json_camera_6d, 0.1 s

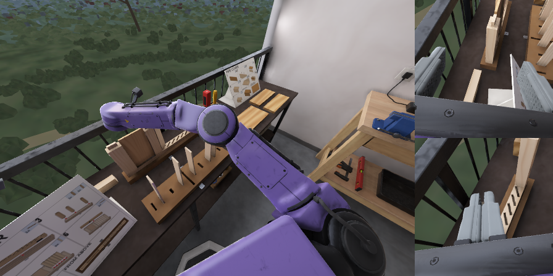R -253 -110 640, 16 -20 97, 98 15 -13, 5. L -538 85 337, 43 -22 88, 82 51 -27, 94. Base. Camera 1484, 0 -68 -73
{"right": {"position": [-0.253, -0.110, 0.640], "rotation": [0.115, -0.969, -0.220, 0.980, 0.147, -0.135], "gripper": 0.005}, "left": {"position": [-0.538, 0.085, 0.337], "rotation": [0.385, -0.832, -0.399, 0.817, 0.508, -0.272], "gripper": 0.094}, "base": [0.000, 0.000, 0.000]}

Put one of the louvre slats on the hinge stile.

{"right": {"position": [-0.253, -0.107, 0.645], "rotation": [0.116, -0.969, -0.220, 0.980, 0.148, -0.134], "gripper": 0.000}, "left": {"position": [-0.538, 0.085, 0.337], "rotation": [0.385, -0.832, -0.399, 0.817, 0.508, -0.272], "gripper": 0.094}, "base": [0.000, 0.000, 0.000]}
